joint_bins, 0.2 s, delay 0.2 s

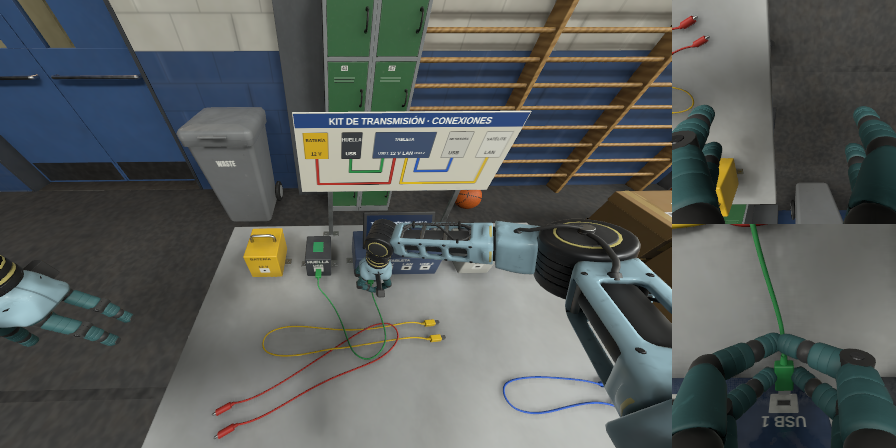R joints 83 29 -109 90 79 -66 -25, 485 -109 44, 7 -1 -100, -1 100 -1, 0, tips 18 -8 125, 19 2 122, -19 14 130, -19 -14 129. L joints 91 113 -80 132 96 -98 -71, 286 429 254, 0 0 -100, 0 100 0, 112, tips 19 66 131, 19 -66 131, -19 -66 131, -19 66 131. Torso joints 737. Base. Camera 135 1 641, 71 -1 -70, -1 -100 0

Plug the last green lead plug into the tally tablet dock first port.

127 125 131 119 137 125 118 48 128 122 131 128 137 132 128 138 133 128 118 133 128 128 128 128 128 128 128 255 128 128 128 128 128 128 128 128 128 128 128 128 128 128 128 128
